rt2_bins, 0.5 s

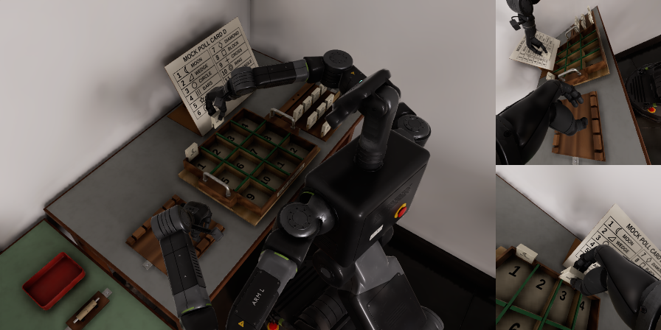R 591 24 164, 1 0 -100, 98 20 1, 10, tips 15 34 124, 24 59 126, 6 60 125, -10 43 56, -22 42 51. L 256 348 164, 0 0 -100, -54 84 0, 30, tips 15 -25 124, 24 -70 125, 7 -69 125, -10 -41 66, -22 -39 60. Base. Camera -261 634 1150, 48 -42 -77, -66 -75 1

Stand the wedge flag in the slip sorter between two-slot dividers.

0 138 155 89 128 128 128 255 128 128 128 128 128 128 128 128 128 128 128 128 128 128 128 128 128 128 128 128 128 175 128 128 128 128 128 128 128 128 128 128 128 128 128 128 128 128 128 128
